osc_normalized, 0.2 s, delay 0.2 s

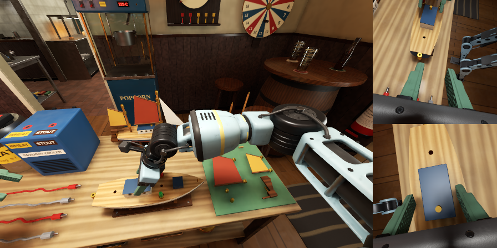R 434 117 151, -1 50 -87, 100 3 1, 64. L 394 389 270, 0 -71 -71, -100 0 0, 34. Base. Head -8 39. Camera 189 -11 584, 77 -10 -63, -13 -99 0

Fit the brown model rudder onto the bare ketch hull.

[-0.040, -0.308, 0.000, -0.051, -0.069, 0.245, -0.49, 0.000, 0.000, 0.000, 0.000, 0.000, 0.000, 0.38, 0.000, 0.000, 0.000, 0.000, 0.000]
